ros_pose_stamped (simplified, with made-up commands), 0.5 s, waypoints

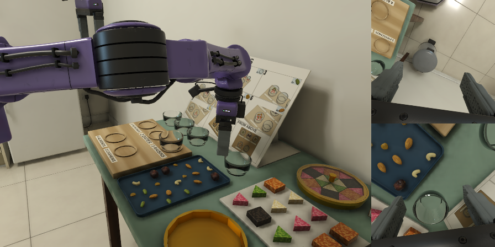R 544 -435 80, 0 1 -100, 83 56 0, 94. L 491 109 303, 0 0 -100, 0 100 0, 94. Base. Camera 3 -787 413, 68 61 -41, 68 -73 3
right_pose: {position: {x: 0.5439, y: -0.4353, z: 0.0802}, orientation: {x: -0.469, y: -0.883, z: -0.003, w: 0.002}}
right_gripper: {position: 0.0939}
left_pose: {position: {x: 0.4913, y: 0.1088, z: 0.3032}, orientation: {x: 0.000, y: 1.000, z: 0.000, w: 0.000}}
left_gripper: {position: 0.0940}
base: {forward: 0.0000, left: 0.0000, turn_left: 0.000}

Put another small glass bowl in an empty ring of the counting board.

right_pose: {position: {x: 0.5557, y: -0.4792, z: 0.0763}, orientation: {x: -0.462, y: -0.887, z: 0.000, w: -0.002}}
left_pose: {position: {x: 0.4915, y: 0.1089, z: 0.3031}, orientation: {x: 0.000, y: 1.000, z: 0.000, w: 0.000}}
